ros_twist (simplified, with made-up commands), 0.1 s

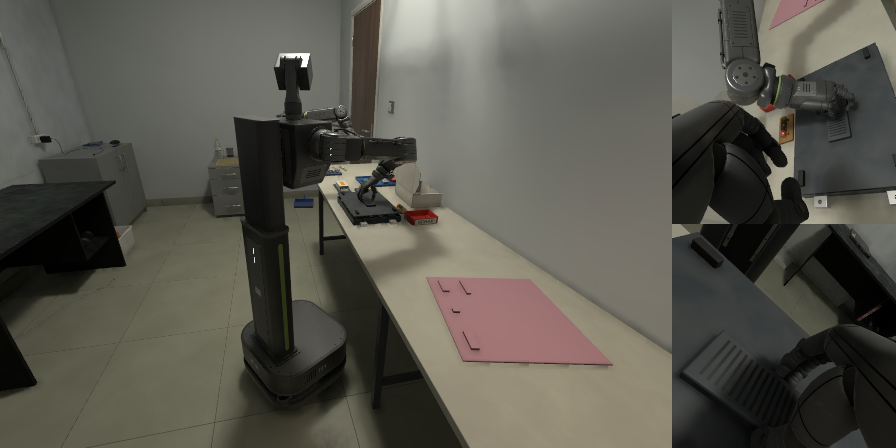R 449 -40 61, 0 0 -100, -87 50 0, 43, tips 12 11 104, 20 67 105, 6 67 105, -8 35 47, -18 35 43. L 519 154 266, 0 0 -100, 2 100 0, 5, tips 15 -27 91, 15 -52 92, 5 -36 62, -8 -33 55, -18 -33 50. Base. Camera -643 -1001 572, 62 67 -41, 74 -67 1

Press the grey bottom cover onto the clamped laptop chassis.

right_twist: {linear: {x: 0.002, y: 0.004, z: -0.029}, angular: {x: 0.00, y: 0.00, z: 0.00}}
right_gripper: {position: 0.028}
right_thumb: {thumb_x: 0.000, thumb_y: 0.000, thumb_z: 0.000}
right_index: {index_x: 0.000, index_y: 0.000, index_z: 0.000}
right_middle: {middle_x: 0.000, middle_y: 0.000, middle_z: 0.000}
right_ring: {ring_x: 0.000, ring_y: 0.000, ring_z: 0.000}
right_little: {little_x: 0.000, little_y: 0.000, little_z: 0.000}
left_twist: {linear: {x: 0.000, y: 0.000, z: 0.000}, angular: {x: 0.00, y: 0.00, z: 0.00}}
left_gripper: {position: 0.005}
left_thumb: {thumb_x: 0.000, thumb_y: 0.000, thumb_z: 0.000}
left_index: {index_x: 0.000, index_y: 0.000, index_z: 0.000}
left_middle: {middle_x: 0.000, middle_y: 0.000, middle_z: 0.000}
left_ring: {ring_x: 0.000, ring_y: 0.000, ring_z: 0.000}
left_little: {little_x: 0.000, little_y: 0.000, little_z: 0.000}
cmd_vel: {linear: {x: 0.000, y: 0.000}, angular: {z: 0.00}}
